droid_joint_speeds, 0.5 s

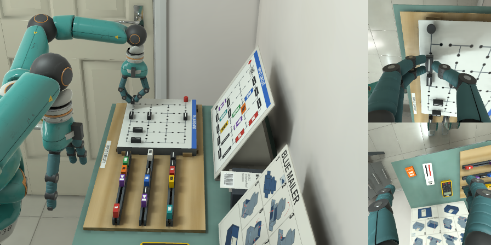R joints 149 71 -74 107 131 -107 -14, 373 -145 305, 0 0 -100, 0 100 0, 126, tips 0 -75 146, 12 74 147, -12 74 147. L joints 104 128 -88 98 -71 88 0, 314 604 83, -7 -1 -100, 99 13 -7, 7, tips 0 12 143, 12 -13 145, -12 -13 145. Torso joints 389. Base. Camera 730 -906 931, -13 84 -52, 99 16 2

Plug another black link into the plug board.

[0.00, -0.01, 0.00, -0.01, 0.00, 0.00, 0.00, 0.00, 0.000, 0.000, 0.000, 0.000, 0.000, 0.000, 0.000, 0.000, 0.000, -0.08, -0.04, -0.13, 0.02, 0.00, -0.21, -0.01, 1.00, 0.000, 0.000, 0.000, 0.000, 0.000, 0.000, 0.000, 0.000, 0.000, 0.000, 0.000, 0.000, 0.000]
